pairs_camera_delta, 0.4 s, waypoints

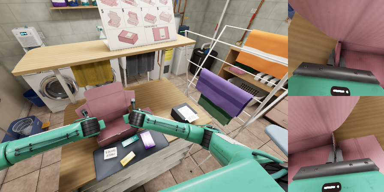R -90 128 749, -27 8 96, 92 -27 29, 4. L -293 197 689, -27 28 92, 88 -30 36, 9. Base. Camera 636, 0 -74 -67

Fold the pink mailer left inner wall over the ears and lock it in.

R: position x=+8 y=-25 z=-27 rotation rx=-2.5 ry=-2.0 rz=-2.8 grip=+14 | L: position x=+0 y=+5 z=+4 rotation rx=+0.5 ry=-1.0 rz=+1.1 grip=-5 | base forward=+0 left=+0 turn_left=+0.0
